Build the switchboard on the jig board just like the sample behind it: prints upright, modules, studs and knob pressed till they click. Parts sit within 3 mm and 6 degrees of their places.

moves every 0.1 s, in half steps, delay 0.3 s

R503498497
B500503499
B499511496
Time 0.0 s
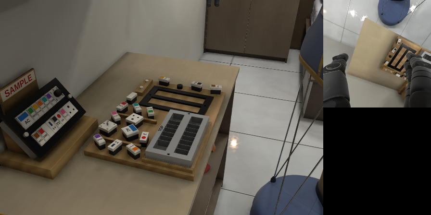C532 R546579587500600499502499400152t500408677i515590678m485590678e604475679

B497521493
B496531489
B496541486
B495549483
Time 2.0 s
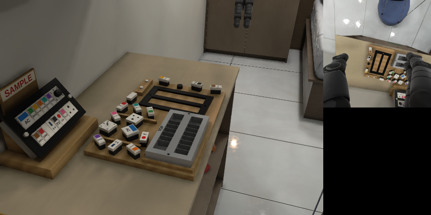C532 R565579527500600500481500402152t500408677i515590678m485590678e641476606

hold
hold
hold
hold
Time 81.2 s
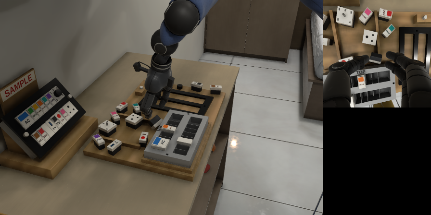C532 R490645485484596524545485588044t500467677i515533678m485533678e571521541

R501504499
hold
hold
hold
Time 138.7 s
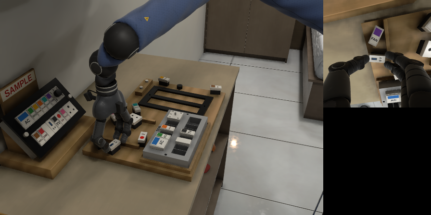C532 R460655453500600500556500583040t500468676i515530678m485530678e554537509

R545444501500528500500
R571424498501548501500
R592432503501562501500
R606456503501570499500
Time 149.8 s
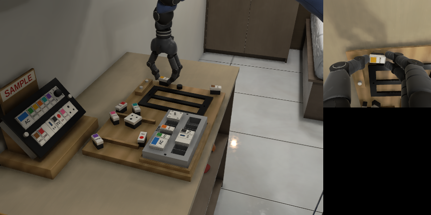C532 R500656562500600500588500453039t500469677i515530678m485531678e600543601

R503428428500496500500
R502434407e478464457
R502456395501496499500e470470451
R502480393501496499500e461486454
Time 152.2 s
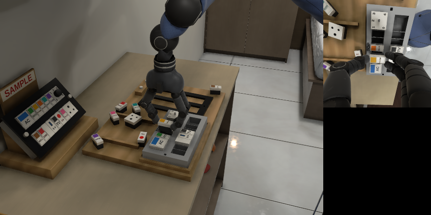C532 R500641461500600500594500466039t500469677i515530678m485531678e568526543

hold
hold
hold
R500500500497500500500t500510497i500492498m500492498
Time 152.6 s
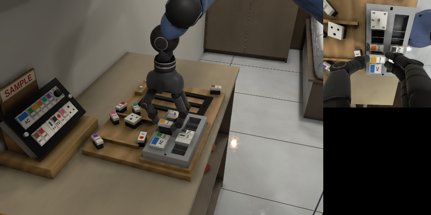C532 R500641461500600500594500466039t500469677i515530678m485531678e568526543

R499502501t500513496i500489497m500489497
R499508501t500514496
R500514497
R500518497499500501500i500489497
R501518499
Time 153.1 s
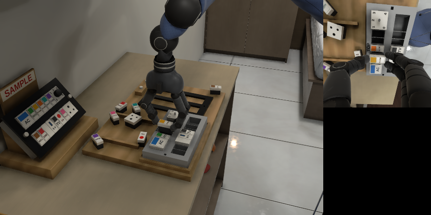C532 R500642461500600499594499466039t500469676i515530678m485531678e568527544

R503518500
R501516499
R500512497
R501508499
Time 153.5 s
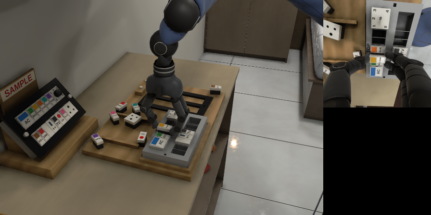C532 R500646461500600498594499466038t500469676i515530678m485531678e567529545

R501504499
hold
hold
R501498499t500510497i500492498m500492498
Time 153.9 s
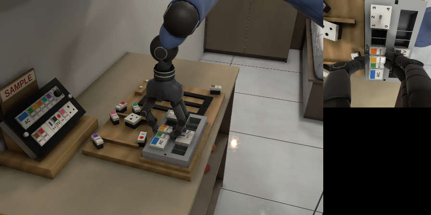C532 R500649461500600498594499466038t500469676i515530678m485531677e566531546

R501496499t500503499i500497499m500497499
R500488497t500499500i500501500m500501500
R503480497t500498500i500502500m500502500
R507472496500498497500t500497500i500503500m500503500e506484494
R513470493t500498500
R527478488499500493500t500498500m500501500
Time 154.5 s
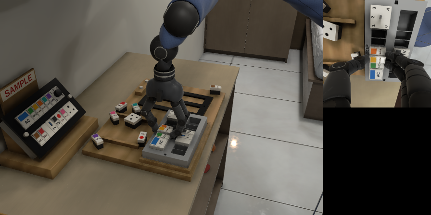C532 R500649461500600498594499466041t500468676i515531678m485531678e566531546

R538490485499500487500i500501500
R536496488499500487500t500499500
R527498488i500501500
R516502490499500496500m500501500
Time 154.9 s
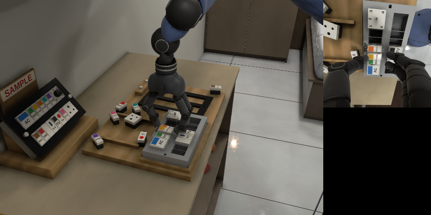C532 R504643460504600497594495466046t500465677i515533678m485534678e568528545

R507506496
R501512499
R500520500t500499500
R499526499
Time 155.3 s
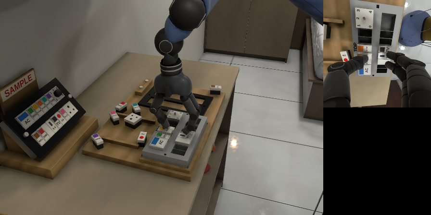C532 R509643458509600496594490467047t500464677i515534678m485534678e567528545

R499534499t500497501
R500530500
R504530499t500494503
Rt500493504
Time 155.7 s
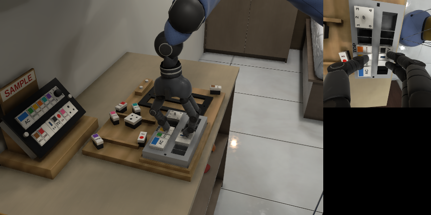C532 R509646458509600497594491466046t500466675i515534678m485535678e566530546

R506526497t500492504
R507514496t500491505e494508497
R509502497t500489505
R509498497499500493500
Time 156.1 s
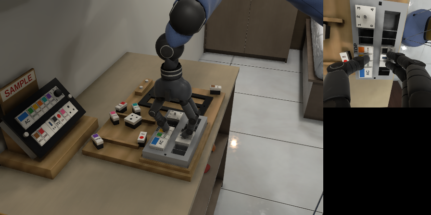C532 R508647458506600497594493466043t500469674i515534678m485535678e566531546

R506498497t500490503
hold
hold
hold
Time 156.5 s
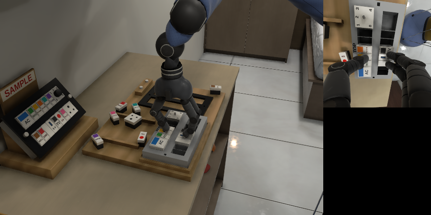C532 R509646458508600497594492466047t500465677i515534678m485535678e567529545

R497490500499494499500t500491501i500503500m500502500
R490480501499484499500
R480482502499460499500t500498499
R470490501497438500500t500505498
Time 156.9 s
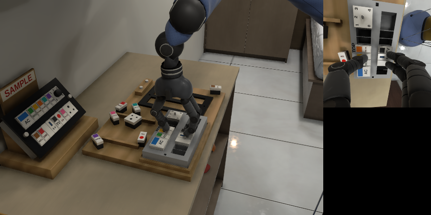C532 R509645458509600497594491467050t500462678i515534678m485535678e567529545

R462494504497422503500t500506498e502476456
R456496506496414504500e506472452
R453498506494410506500e505474451
R453498506494406506500e505476453
